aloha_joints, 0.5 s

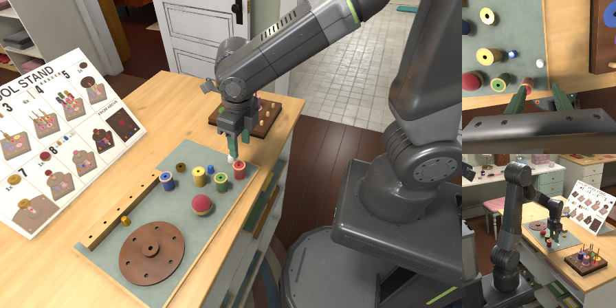R joints -22 23 102 -1 56 29, 432 70 89, 0 0 -100, -12 -99 0, 48. Torso joints 417. Base. Camera 225 498 541, 34 -62 -71, -90 -42 -6
[-0.378, 0.396, 1.788, -0.012, 0.969, 0.508, 0.43, 0.417, 0.000, 0.000, 0.000]

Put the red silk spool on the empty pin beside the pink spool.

[-0.461, 0.416, 1.802, -0.008, 0.935, 0.597, 0.43, 0.417, 0.000, 0.000, 0.000]
